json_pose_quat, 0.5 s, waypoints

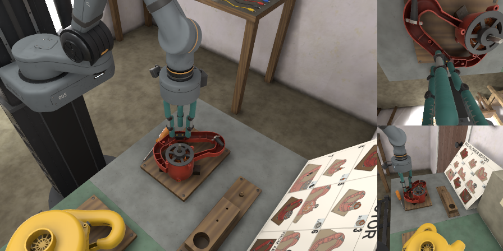R 462 142 67, -1 0 -100, 65 -76 0, 37. Camera 825 -267 670, -43 53 -73, 77 64 2
{"arm": {"position": [0.462, 0.142, 0.067], "rotation": [0.001, -0.939, -0.345, 0.003], "gripper": 0.037}}

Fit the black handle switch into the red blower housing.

{"arm": {"position": [0.465, 0.137, 0.131], "rotation": [-0.001, -0.938, -0.346, -0.025]}}
